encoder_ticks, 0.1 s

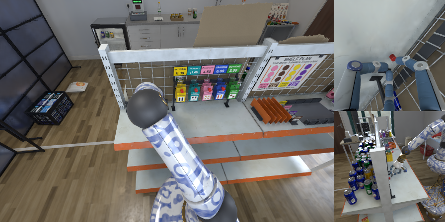R joints -47 42 -41 100 45 23 -17, 636 135 48, 48 -1 -88, 88 -1 48, 24, tips 0 -11 132, 22 13 147, -21 12 147. Torso joints 558. Base. Camera 19 142 682, 68 -8 -73, -11 -99 0
1515,2528,1579,3190,2557,2309,1854,24,0,-11,132,22,13,147,-21,12,147,558,0,0,2048

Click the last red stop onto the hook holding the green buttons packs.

1539,2545,1610,3187,2574,2279,1836,24,0,-12,132,22,13,147,-22,12,147,558,0,0,2048
